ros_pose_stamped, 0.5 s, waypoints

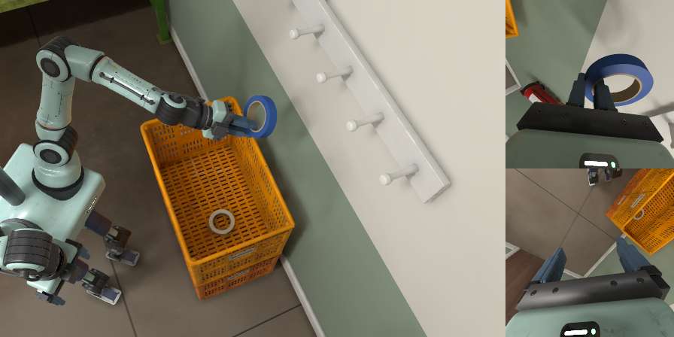R 286 -174 1257, 0 0 -100, 0 100 0, 94. L 509 349 1209, 83 34 -43, 24 47 85, 20. Camera 664 -239 2237, -9 42 -90, 94 35 6
right_pose: {position: {x: 0.2857, y: -0.1739, z: 1.2574}, orientation: {x: 0.000, y: 1.000, z: 0.001, w: 0.000}}
right_gripper: {position: 0.0940}
left_pose: {position: {x: 0.5093, y: 0.3490, z: 1.2088}, orientation: {x: 0.340, y: 0.774, z: 0.384, w: 0.370}}
left_gripper: {position: 0.0200}

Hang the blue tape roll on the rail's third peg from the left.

right_pose: {position: {x: 0.2859, y: -0.1738, z: 1.2575}, orientation: {x: 0.000, y: 1.000, z: 0.001, w: 0.000}}
left_pose: {position: {x: 0.5431, y: 0.3695, z: 1.4275}, orientation: {x: 0.236, y: 0.618, z: 0.573, w: 0.483}}
left_gripper: {position: 0.0000}
